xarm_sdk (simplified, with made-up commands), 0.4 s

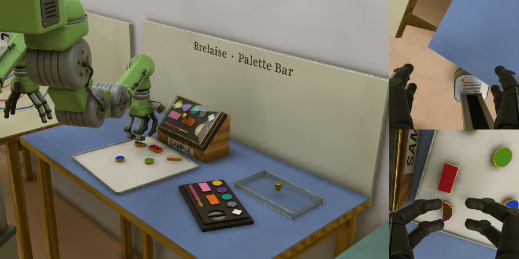R 650 -159 45, -1 0 -100, -98 21 1, 32, tips 18 -24 131, 18 24 130, -18 24 130, -18 -24 130. L 587 244 107, 0 0 -100, 0 -100 0, 126, tips 18 74 147, 18 -74 147, -18 -74 147, -18 74 147. Base. Camera -905 -784 772, 89 25 -38, 27 -96 1
right.set_servo_cartesian([649.8, -159.3, 45.4, 179.4, -0.3, -102.0])
right.set_gripper_position(213)
right.move_thumb(18.1, -23.8, 130.6)
right.move_index(18.4, 23.9, 130.3)
right.move_middle(-18.4, 24.2, 130.2)
right.move_ring(-18.4, -23.9, 130.4)
left.set_servo_cartesian([586.9, 244.0, 106.9, -179.9, 0.1, 0.0])
left.set_gripper_position(850)
left.move_thumb(18.4, 74.0, 146.6)
left.move_index(18.4, -74.1, 146.5)
left.move_middle(-18.4, -74.1, 146.5)
left.move_ring(-18.4, 74.1, 146.5)
base.move(0.0, 0.0, 0.0)

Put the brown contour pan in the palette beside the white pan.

right.set_servo_cartesian([669.8, -136.0, 32.2, 179.9, 0.2, -102.0])
right.set_gripper_position(215)
right.move_thumb(18.1, -23.7, 130.3)
right.move_index(18.4, 24.2, 130.4)
right.move_middle(-18.4, 24.2, 130.8)
right.move_ring(-18.4, -24.4, 130.7)
left.set_servo_cartesian([586.9, 243.9, 106.9, -180.0, 0.0, 0.0])
base.move(-0.1, 0.2, 0.0)
